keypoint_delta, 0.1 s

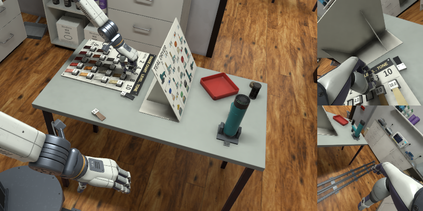R -81 740 399, 0 100 0, 96 0 27, 96, tips 15 -12 123, 21 106 124, 4 106 125, -13 107 122, -28 104 102. L -57 950 1131, 0 100 0, -98 0 18, 11, tips 15 -29 124, 16 -66 125, 6 -44 63, -10 -42 57, -22 -42 51. Base. Camera 1827, 7 72 69, 100 -9 0

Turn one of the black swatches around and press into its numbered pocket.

R500500500 L502500515511499496490499506t501489497i501511497m500500500r500500500l501501501 B500500500
